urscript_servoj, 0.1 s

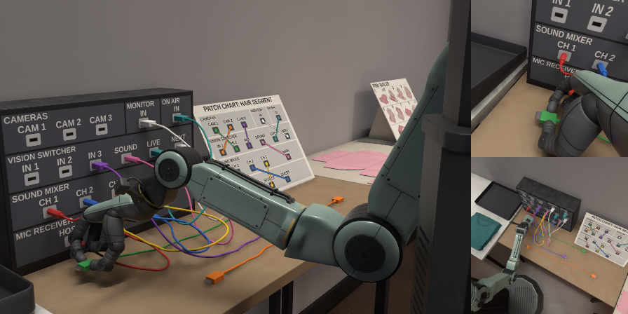R joints -75 17 94 7 -65 25, 191 642 803, -31 27 -91, 55 83 6, 5, tips 22 38 129, 28 72 131, 8 53 77, -14 51 68. Torso joints 580. Base. Camera -598 242 1205, 96 15 -22, 16 -99 0
servoj([-1.3010, 0.2896, 1.6329, 0.1256, -1.1268, 0.4402])
rq_move(243)
set_thumb([0.022, 0.038, 0.129])
set_index([0.028, 0.072, 0.131])
set_middle([0.008, 0.053, 0.077])
set_ring([-0.014, 0.051, 0.068])
set_torso([0.580])
set_base([0.000, 0.000, 0.0000])

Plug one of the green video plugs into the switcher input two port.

servoj([-1.3432, 0.2687, 1.7573, -0.0103, -1.2088, 0.6199])
rq_move(255)
set_thumb([0.024, 0.058, 0.118])
set_index([0.028, 0.053, 0.120])
set_middle([0.008, 0.054, 0.076])
set_ring([-0.014, 0.052, 0.067])
set_base([0.000, 0.000, -0.0002])
